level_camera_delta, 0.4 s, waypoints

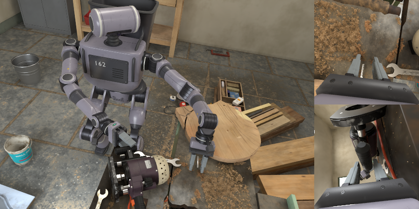R -27 767 609, 73 0 -68, -1 100 -1, 39. L 245 813 561, -8 91 -41, -99 -1 17, 36. Camera 830, 7 65 75, 99 -10 0

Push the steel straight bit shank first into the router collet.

R500503500500500500500 L507485515510500499482
